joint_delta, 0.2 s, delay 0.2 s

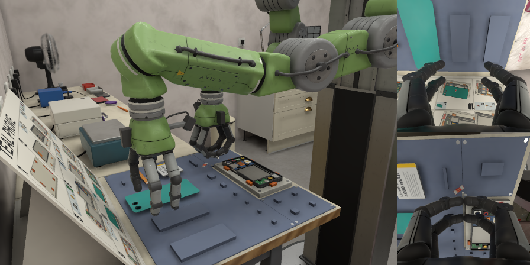R joints -20 -32 68 75 123 143 -37, 403 -85 36, 1 0 -100, -100 -2 -1, 0, tips 19 -7 130, 18 7 131, -18 7 130, -18 -8 130. L joints -10 31 36 37 133 130 54, 636 95 79, 0 0 -100, -1 100 0, 73, tips 19 46 147, 18 -43 147, -18 -45 146, -18 45 146. Torso joints 708. Base. Camera 788 562 359, -45 -84 -32, -88 48 -4

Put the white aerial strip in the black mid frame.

R312480470562475535662500t500506496i500491494m500490494r500510494 L500501499500501499501485t500495500i500509500m500510499r500490499 B500500500
